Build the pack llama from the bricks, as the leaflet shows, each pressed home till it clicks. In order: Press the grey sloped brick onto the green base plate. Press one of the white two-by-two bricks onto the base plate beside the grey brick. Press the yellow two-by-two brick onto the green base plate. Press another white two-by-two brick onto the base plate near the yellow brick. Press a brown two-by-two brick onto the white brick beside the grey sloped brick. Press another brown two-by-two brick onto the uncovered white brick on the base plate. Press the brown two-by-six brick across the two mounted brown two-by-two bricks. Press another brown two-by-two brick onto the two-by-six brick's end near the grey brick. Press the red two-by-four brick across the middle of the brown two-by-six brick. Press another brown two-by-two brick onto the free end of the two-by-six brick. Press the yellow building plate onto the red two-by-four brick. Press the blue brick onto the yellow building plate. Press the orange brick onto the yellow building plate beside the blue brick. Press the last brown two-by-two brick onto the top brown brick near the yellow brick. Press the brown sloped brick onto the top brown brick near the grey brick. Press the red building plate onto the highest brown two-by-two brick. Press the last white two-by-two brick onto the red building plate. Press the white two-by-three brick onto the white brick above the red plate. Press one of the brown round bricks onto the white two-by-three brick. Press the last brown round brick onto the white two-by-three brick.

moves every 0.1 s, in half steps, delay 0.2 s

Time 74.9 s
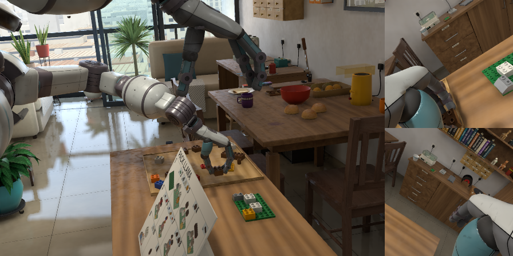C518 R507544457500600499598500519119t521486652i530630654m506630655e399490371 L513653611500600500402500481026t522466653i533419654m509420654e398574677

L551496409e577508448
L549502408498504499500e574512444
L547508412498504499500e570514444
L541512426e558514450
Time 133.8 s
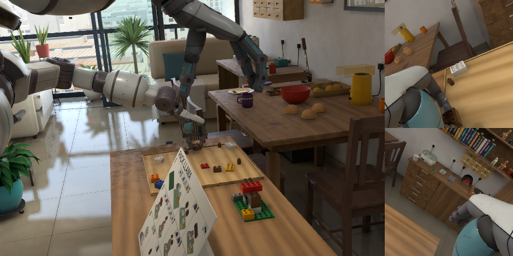C518 R508544457500600499598500519119t521486652i530630654m506630655e399490371 L493660702500600500412500452012t521464653i523418654m509446587e361569688

L528456401499506502500m500500496
L532462392500506500500
L532468392500508500500
L532472392499508502500m500498499e545498492
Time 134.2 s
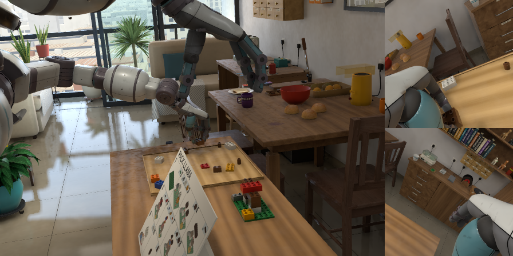C518 R508544457500600499598500519119t521486652i530630654m506630655e399490371 L497650689500600500411500455012t521464653i523418654m509446582e363567687

L533474390497508501500e551498490
L533476390497508501500e554502488
L531482389499508502500e558508485
L532482387500508500500e563506483
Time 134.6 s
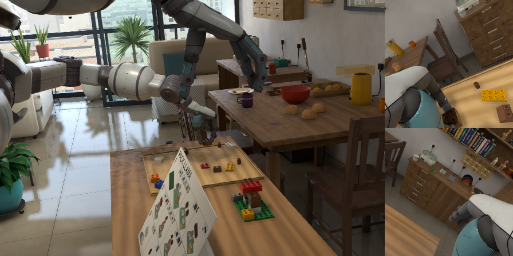C518 R508544457500600499598500519119t521486652i530630654m506630655e399489371 L505642663500600500408500460013t521464653i523418654m509445579e371568686

L532484387500508500500e567506480
L532486387500508500500e568506476
L534484388500508500500e573506472
L532488387499508502500e574508468
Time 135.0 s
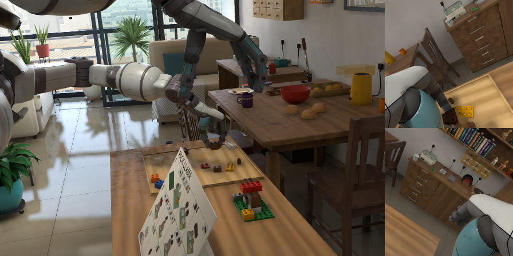C518 R508545457500600499598500519119t521486652i530630654m506630655e399490371 L511639640500600500406500465013t521464653i523418654m509444579e384569683

L532492387499508502500e576508465
L534490388498508499500e575506462
L532492387498508499500e577508456
L532496387500508500500e577508452
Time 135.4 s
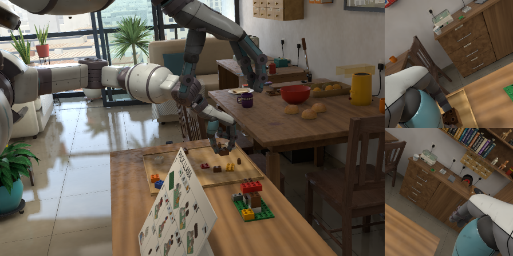C518 R508544457500600499598500519119t521486652i530630654m506630655e399489371 L519636616499600500404499471013t521464653i523418654m509444579e399570676

L535494386500508500500e580508447
L532498387500508500500e577508443
L531504386500506500500e577510439
L534504388498506499500e574510435
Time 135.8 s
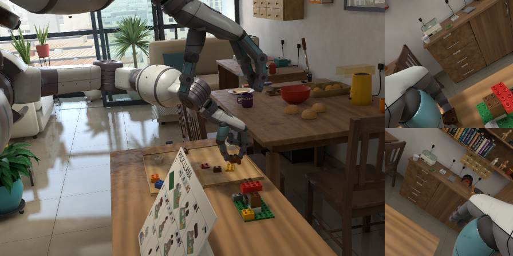C518 R508544457500600499598500519119t521486652i530630654m506630655e399489371 L526634593499600500403499476013t521464653i523418654m509444579e416572666

L531512391498506499500e569514433
L528516407500506500500e557514438
L521520426e544514448
L512526455
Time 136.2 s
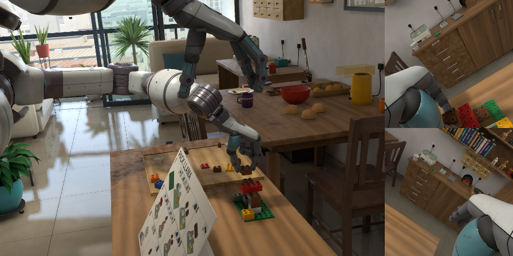C518 R508544457500600499598500519119t521486652i530630654m506630655e399490371 L532635572499600499402499480013t521464653i523418654m509444579e431574653

L506522477
L501512494
hold
L500498500
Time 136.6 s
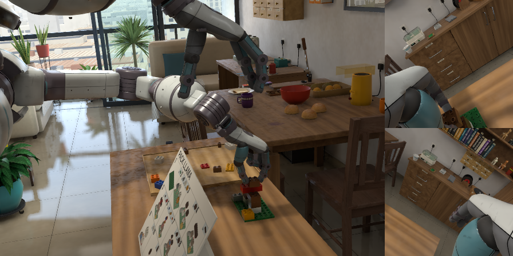C518 R508544457500600499598500519119t521486652i530630654m506630655e399489371 L536640558499600500402498482013t521464653i523418654m509444579e438577644

hold
hold
hold
L499502502501500498500
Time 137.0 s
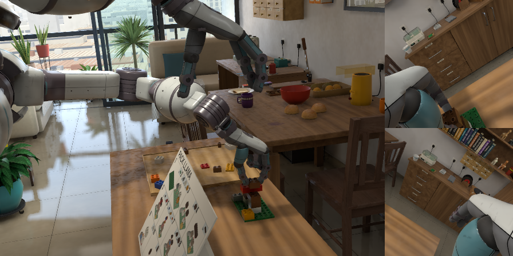C518 R508544457500600499598500519119t521486652i530630654m506630655e399489371 L536641558499600499402499482013t521464653i523418654m509444579e438577644

L499504502500500496500
L498508499
L500510500
L502512501
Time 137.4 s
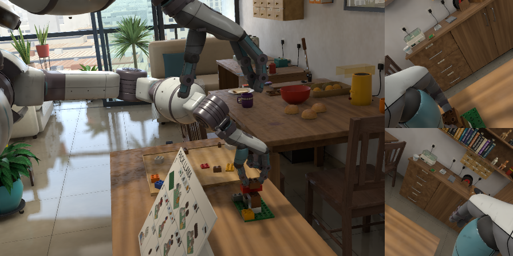C518 R508544457500600499598500519119t521486652i530630654m506630655e399489371 L536641558500600500402500482013t521464653i523418654m509444579e438578645

L502512501
L500512500
L500512500
L500512500
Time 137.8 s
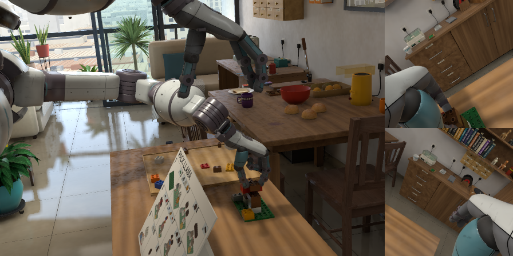C518 R508544457500600499598500519119t521486652i530630654m506630655e399489371 L536643558501600499402501482013t521464653i523418654m509444579e437579645

L500512500
L501510503
L503510503
L505510504
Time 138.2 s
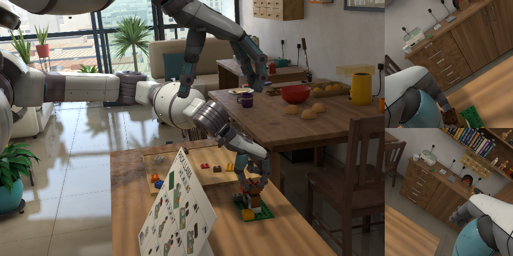C518 R508544457500600499598500519119t521486652i530630654m506630655e399489371 L536646558501600499402501482013t521464653i523418654m509444579e437581644

L502510501
L499512502
L497514501e502500501
L497518501
